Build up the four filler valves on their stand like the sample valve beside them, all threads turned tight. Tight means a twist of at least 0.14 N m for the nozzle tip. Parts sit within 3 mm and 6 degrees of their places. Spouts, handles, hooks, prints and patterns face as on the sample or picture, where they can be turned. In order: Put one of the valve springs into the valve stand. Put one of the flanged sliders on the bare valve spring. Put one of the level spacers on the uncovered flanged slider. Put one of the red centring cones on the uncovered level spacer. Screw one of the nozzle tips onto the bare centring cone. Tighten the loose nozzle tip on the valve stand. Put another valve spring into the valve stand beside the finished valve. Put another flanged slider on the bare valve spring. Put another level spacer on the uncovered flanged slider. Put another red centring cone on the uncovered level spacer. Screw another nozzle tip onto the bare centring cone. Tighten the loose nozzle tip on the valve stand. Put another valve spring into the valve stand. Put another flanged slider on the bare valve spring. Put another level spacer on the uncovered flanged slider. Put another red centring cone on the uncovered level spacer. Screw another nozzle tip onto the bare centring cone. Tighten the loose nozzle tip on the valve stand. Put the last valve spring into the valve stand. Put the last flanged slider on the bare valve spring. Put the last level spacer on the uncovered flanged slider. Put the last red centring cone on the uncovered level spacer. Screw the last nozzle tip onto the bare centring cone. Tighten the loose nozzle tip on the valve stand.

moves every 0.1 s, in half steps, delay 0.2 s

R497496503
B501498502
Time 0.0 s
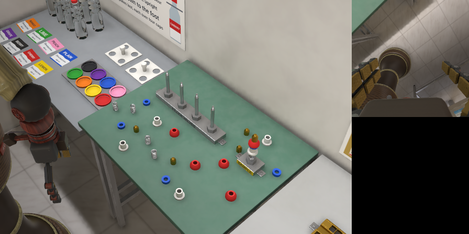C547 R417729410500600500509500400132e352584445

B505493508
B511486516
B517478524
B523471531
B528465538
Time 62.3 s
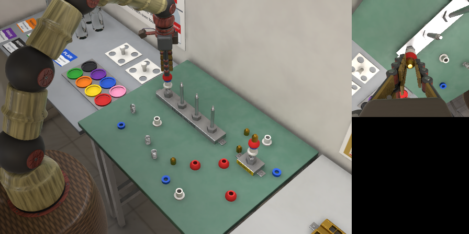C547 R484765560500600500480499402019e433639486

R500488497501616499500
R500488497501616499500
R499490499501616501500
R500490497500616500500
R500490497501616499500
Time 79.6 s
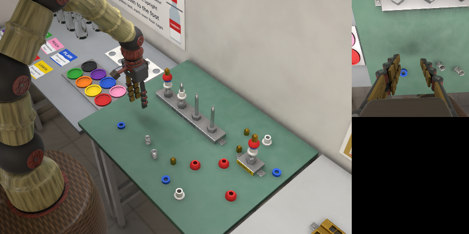C547 R453778529501600500564499423047e418628472

R444560477
R469546486
R487524493
R497506494501500501500
R500494497
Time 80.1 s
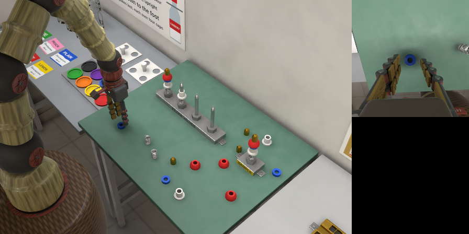C547 R438793523501600499564499423047e416632477

hold
hold
hold
R501512499
R503526497501500501460
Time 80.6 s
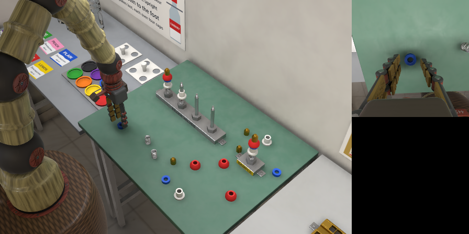C547 R438794523500600500564500423047e416633477

R501526496500500500460
R500514497500500500460
hold
R499498496500500500460
R500496497500500500460
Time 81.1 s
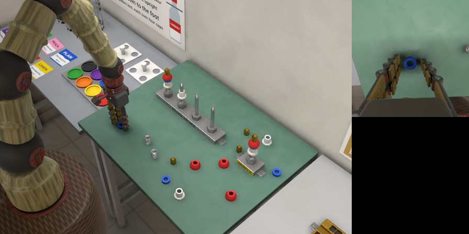C547 R438799523500600500564500423043e418636480

hold
hold
hold
R504480499
R516460502
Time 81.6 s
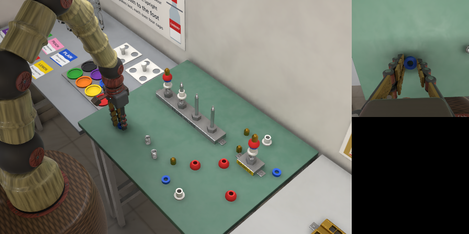C547 R438799523500600500564500423028e418636480

R538438510
R558428519
R572424525
R579428526
R582434526
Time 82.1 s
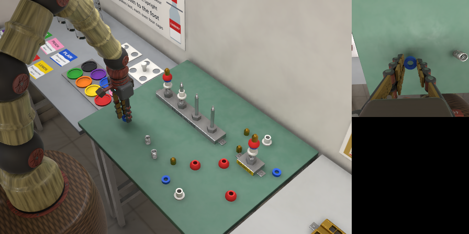C547 R447787526499600500564500423028e419630474

R582438526
R583440528
R586442530
R587446529501500499500
R592450530
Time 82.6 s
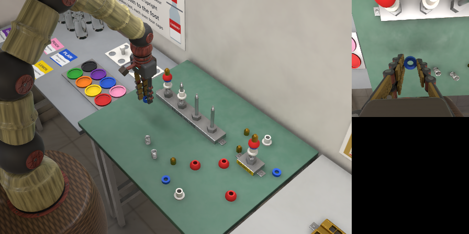C547 R467772533499600500564500423028e424628472

R592458530
R590466529
R573480523
R551492515
R524498504
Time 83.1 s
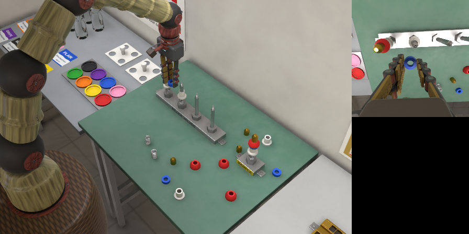C547 R493760543499600500564501423028e436634476

hold
hold
hold
hold
hold
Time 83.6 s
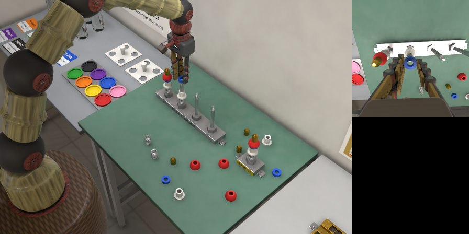C547 R498760544500600500564500423028e438635476

R499506499
R497516497
R496526496
R499530496
R500534497
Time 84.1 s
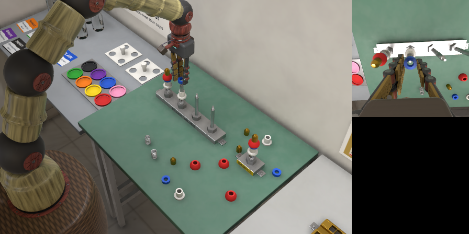C547 R498763544500600500564500423028e439636478

R500538497500500500510
R500534497
R500524497
R500510497
hold
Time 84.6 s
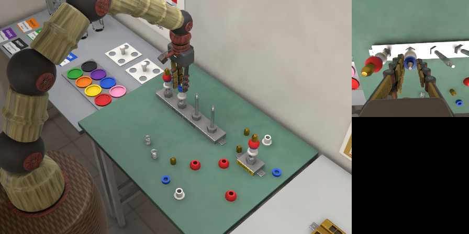C547 R497772544500600500564500423028e441640480

hold
hold
hold
hold
R500474497500500500517
R499450496
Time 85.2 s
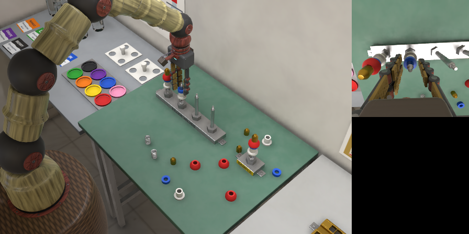C547 R497773544500600500564500423038e441641480

R502426487
R502426470
R509450438
R515484407
R518512387
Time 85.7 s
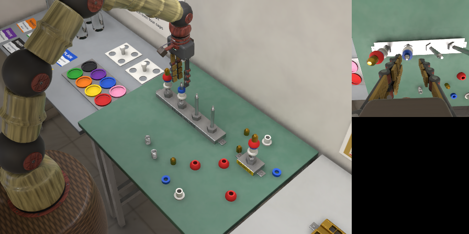C547 R498760541500600500564500423042e438634475

R519524386
R518532387
R518538390
R516544391
R515548393
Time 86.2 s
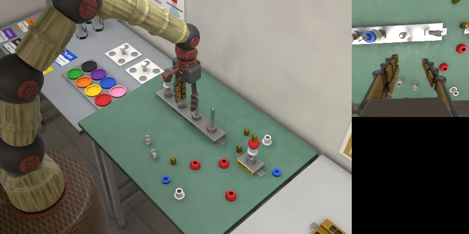C547 R502765512500600501564501423055e438629462

R515552395
R515556398
R515562404
R513568414
R509562438
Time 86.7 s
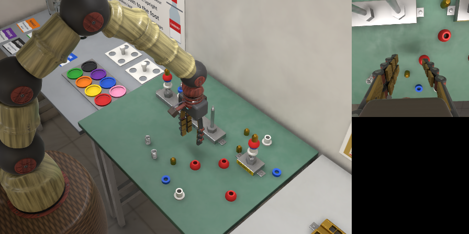C547 R507781483499600501564501423055e446632451

R505550465
R499526487
R497508497
hold
hold
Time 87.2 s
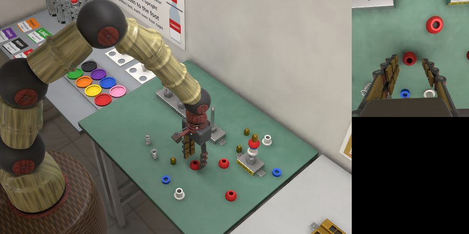C547 R508792474499600500564501423055e452637449

hold
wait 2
R499496501
hold
R497496500
hold
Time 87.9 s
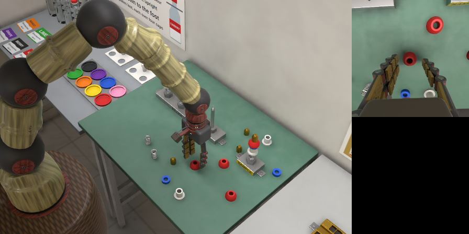C547 R508792474500600500564500423055e452637450

hold
R496520499
R496538499500500500460
R496538499500500500460
R499520501501500499460
R496506499
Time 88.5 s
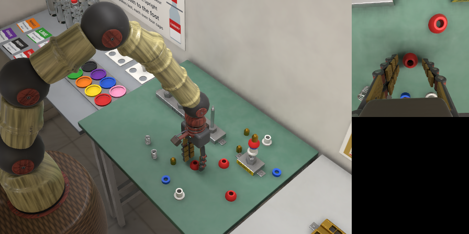C547 R508798474499600500564500423055e455641451

hold
R499496499499500499460
R500496500500500500460
R500498500500500500464
hold
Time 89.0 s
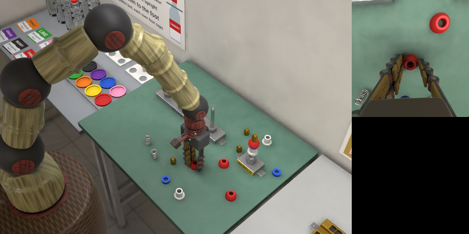C547 R508799474500600500564500423036e456641451

hold
hold
hold
R496476507
R493454518
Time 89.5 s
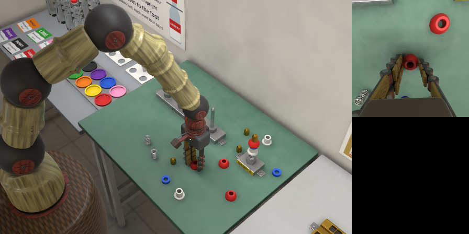C547 R508799474500600500564500423036e456641451

R491428542
R488418565
R487416583
R485422590
R485428593
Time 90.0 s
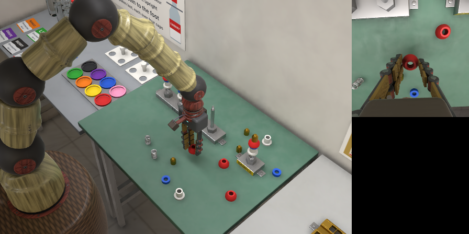C547 R506783487501600500564499423036e446633454

R484434595
R484440600
R482446602
R482450605
R482458607
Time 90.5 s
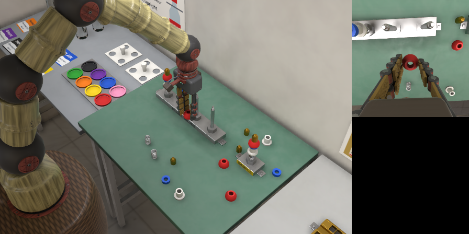C547 R502767513500600499564499423036e439630462

R482468610
R484478606
R487488586
R491496559
R496498527
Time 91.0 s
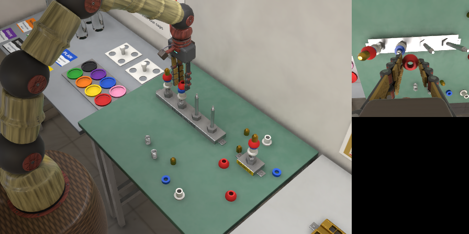C547 R498760539500600499564499423036e437633472

R499496504
hold
hold
hold
hold
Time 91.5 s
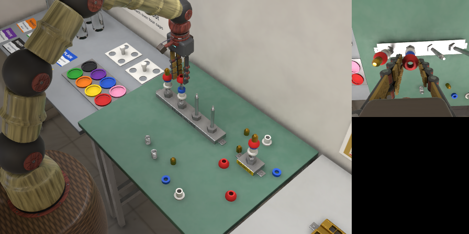C547 R497760544500600500564500423036e438635476

R500498497
hold
hold
R499504493
R499512493
R497522494
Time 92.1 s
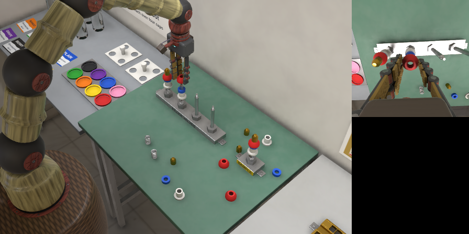C547 R498760544500600500564500423036e438635477

R499526496
R500528497
R500526497500500500511
R499522496
R499522496
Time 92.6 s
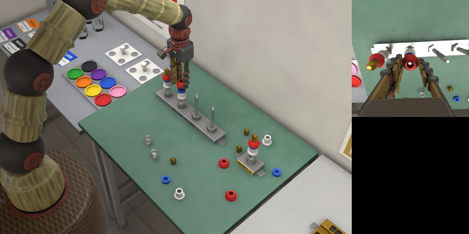C547 R497767544500600500564500423036e439638478

R499510496
R500500497
Re510500507
hold
hold
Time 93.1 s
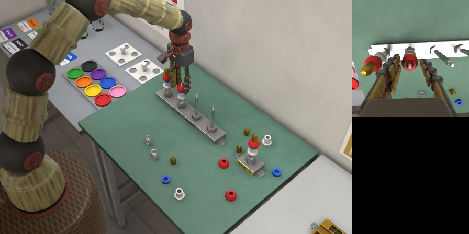C547 R497771544500600500564500423047e440639480

hold
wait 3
R499494496
hold
hold
hold
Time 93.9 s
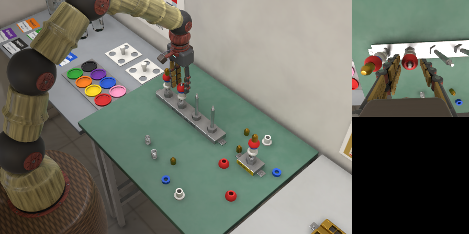C547 R497770544500600500564500423047e440639479

R500478497501498501500
R500460494501494501491
R499450484501484499500
R495456466500474500500
R491474433500460500500
R489496407500450500500
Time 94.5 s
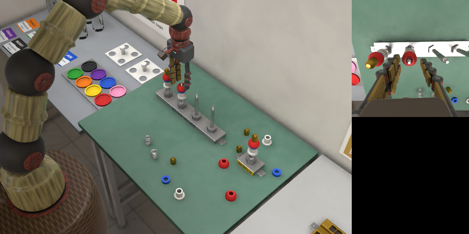C547 R497763542500600500570500429047e438634475

R488514394500442500500
R487520395499438499500
R487528398497434500500
R487532398497432500500
R488538399497430500500
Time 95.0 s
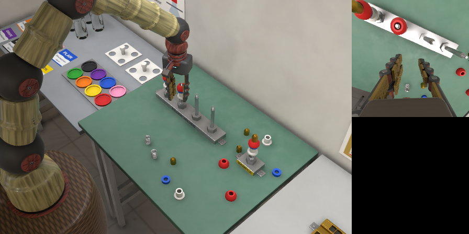C547 R494765518500600501596500471038e434627462

R490540401499432499500
R488546402500434500500
R488548405500438500500
R488554411499442499500
R491558419499450499500
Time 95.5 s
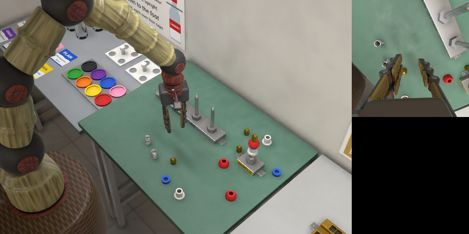C547 R491776493500600501595500531038e436626453

R493552442499464499500
R495540466497478500500
R496520487497488500500
hold
hold
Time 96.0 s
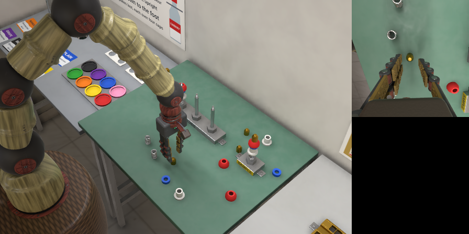C547 R489789478500600501580500560038e441630451

R499496499
R499502499
R499524501
R499546504501500499462
R497544503
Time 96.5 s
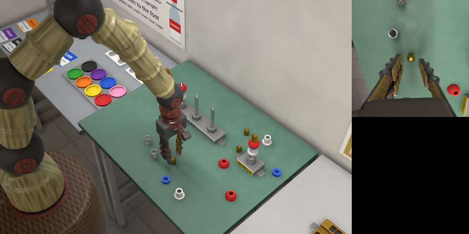C547 R489791477500600500579500562038e443632452

R497524500
R499506499
hold
hold
hold
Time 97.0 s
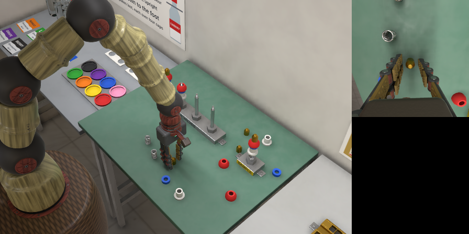C547 R489799478500600500579500562033e446636454

hold
hold
hold
hold
R499498501
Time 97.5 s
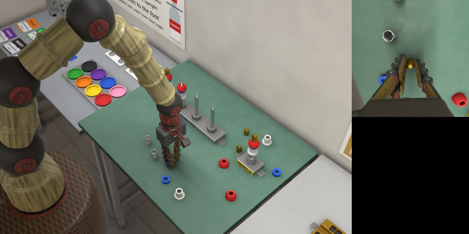C547 R488799478500600500579500562019e446636454

hold
hold
hold
R500480506500496500500
R500458517500490500500
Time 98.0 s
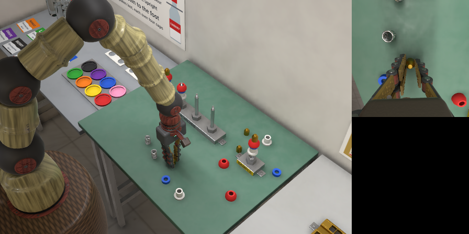C547 R488799478500600500579500562019e446636454

R504436541500474500500
R507426564500458500500
R511424582500444500500
R511428588499436501500
R511434591501430501500
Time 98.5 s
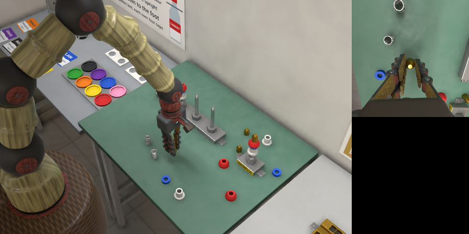C547 R490786489501600500563500578019e438630456

R511438591501428501500
R511440591501426501500
R512442592501426499500
R512448595503428500500
R512450598501432501500
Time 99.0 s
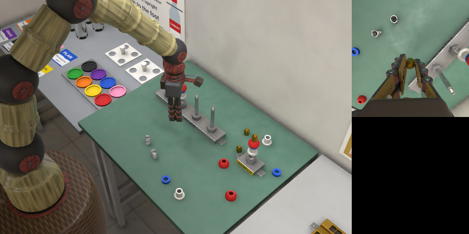C547 R493771511500600499510501600019e435628462

R513456599500438500500
R513466599501444499500
R509480578503458500500
R507492552503474500500
R504496524
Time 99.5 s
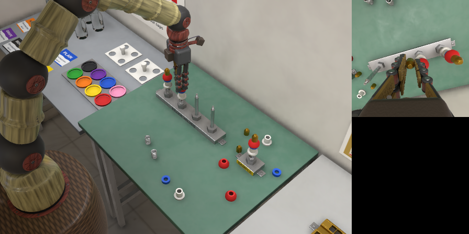C547 R496760537500600499452501588019e436632473

hold
hold
hold
hold
hold
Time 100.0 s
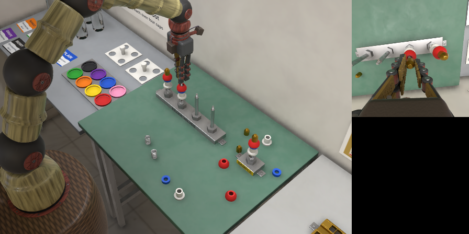C547 R497759545500600500442500581019e437635476

hold
hold
hold
R501506496
R501518496
R501524496
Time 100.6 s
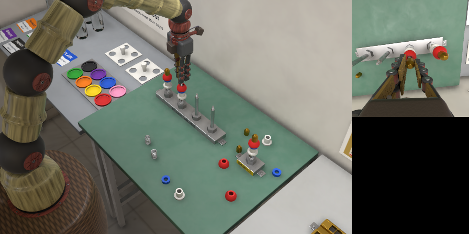C547 R497759545500600500442500582019e438635477

R500518497
R500510497
hold
hold
R500500497500546500500
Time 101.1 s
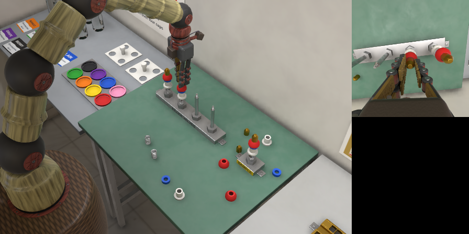C547 R497764544500600500442500582019e439637478

R503500497500592500500
R503500497500614500500
R501500496501616499500
R501500496503616500500
R501500496501616501500
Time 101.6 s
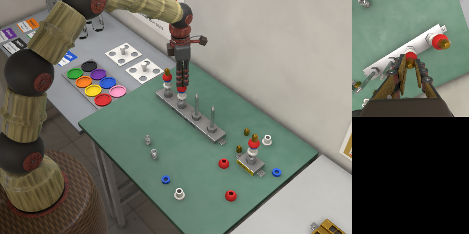C547 R498764544500600500501500600019e439637478

R501500496501616501500
R501500496500616500500
R501500496500618500500
R500500494501618501500
R500500494501616501500
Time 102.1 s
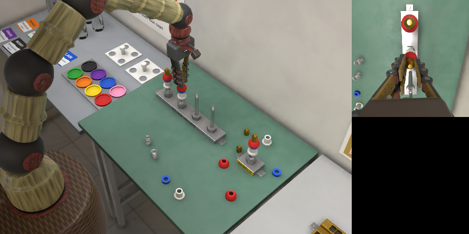C547 R498764544500600500581500559019e439637478

R500500494500616500500
R500500494500616500500
R500500494501618501500
R500500494501618501500
R500500494501616501500
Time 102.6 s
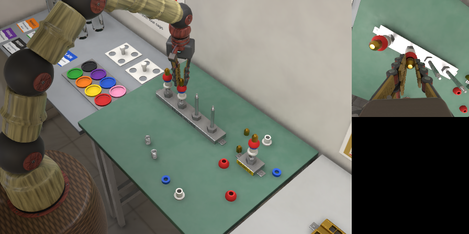C547 R498764544500600500587500451019e439637478

R499500496500616500500
R499500496500616500500
R499500496503618500500
R499500496503618500500
R499498496501616501500
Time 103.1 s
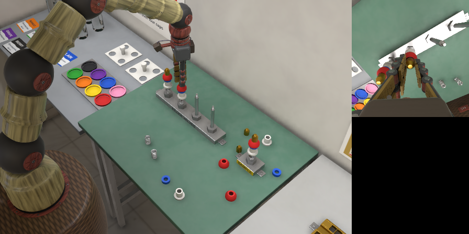C547 R497764544500600500501500400019e439637478

R499498496501616501500
R499498496500616500500
R499498499500616500500
R500498497500616500500
R500498497503616500500
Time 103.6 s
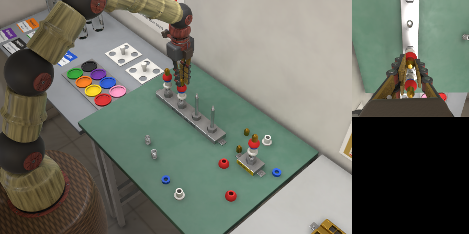C547 R497764544500600500414500449019e439637478

R500498497501614499500
R500500497500606500510
R500498497500570500509
hold
hold
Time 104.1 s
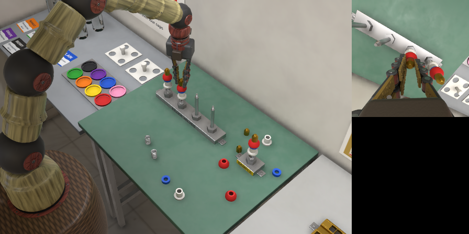C547 R497765544500600500407500538019e439637478

R500498497
hold
R500496497500492500500
R500496497500454500500
R499496496500412500500
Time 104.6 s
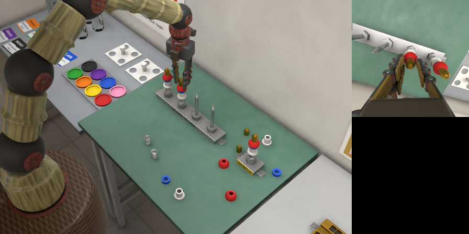C547 R497765544500600500412500548028e439637478

R499496496500390500500
R499496496500386500500
R500496497500384500500
R500496497500384500500
R500496497500384500500
